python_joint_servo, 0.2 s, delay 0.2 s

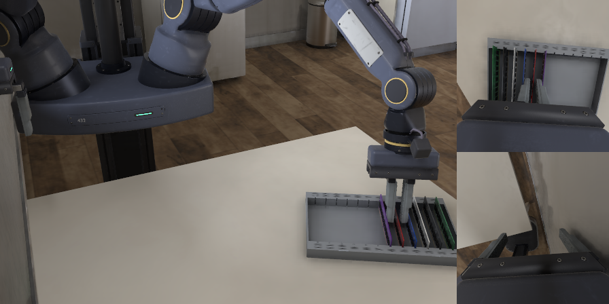R joints 121 -43 105 108 26 57 -23, 420 -200 193, 0 0 -100, 0 -100 0, 110. L joints 30 55 -1 59 -6 45 -47, 602 476 34, 25 -7 -97, -31 -95 -1, 12. Torso joints 536. Camera 1272 51 598, -85 16 -50, 20 98 -2
right.servo_j([2.104, -0.752, 1.836, 1.892, 0.452, 0.992, -0.402])
right.gripper.move(0.110)
left.servo_j([0.522, 0.959, -0.022, 1.035, -0.112, 0.792, -0.827])
left.gripper.move(0.012)
torso.move(0.536)

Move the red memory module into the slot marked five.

left.servo_j([0.510, 0.922, -0.023, 1.039, -0.112, 0.825, -0.819])
